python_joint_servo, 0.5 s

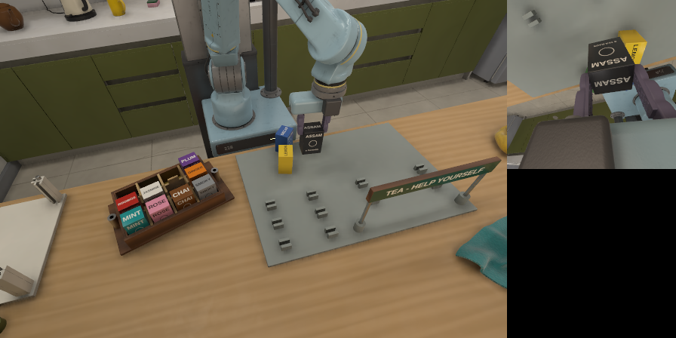R joints 11 19 40 111 -32 65 28, 456 157 171, 0 -1 -100, -16 -99 0, 46. Torso joints 430. Base. Camera 899 -95 555, -68 13 -72, 24 97 -6
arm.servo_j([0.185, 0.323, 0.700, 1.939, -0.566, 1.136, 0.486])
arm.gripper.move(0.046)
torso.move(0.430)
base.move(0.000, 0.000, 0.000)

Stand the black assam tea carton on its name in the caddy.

arm.servo_j([0.486, 0.217, 0.666, 2.063, -0.465, 1.076, 0.013])
arm.gripper.move(0.042)
